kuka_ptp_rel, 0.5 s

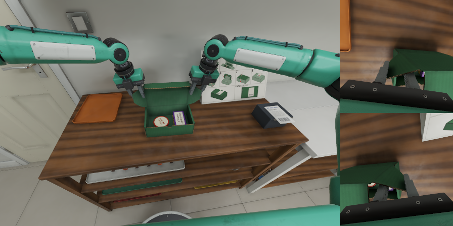R joints 103 42 -96 97 101 -78 52, 630 -169 163, 10 19 -98, 7 -98 -18, 36. L joints 118 29 -119 96 115 -63 55, 625 98 162, 10 -19 -98, -5 -98 18, 35. Torso joints 534. Base. Head -5 45. Camera 137 -7 528, 70 -6 -71, -8 -100 0

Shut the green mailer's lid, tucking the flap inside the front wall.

R: PTP_REL {A1 -1.44, A2 3.93, A3 2.09, A4 0.65, A5 1.52, A6 -2.00, A7 -17.63}
L: PTP_REL {A1 -1.12, A2 4.60, A3 1.84, A4 1.29, A5 0.32, A6 -2.84, A7 -17.11}
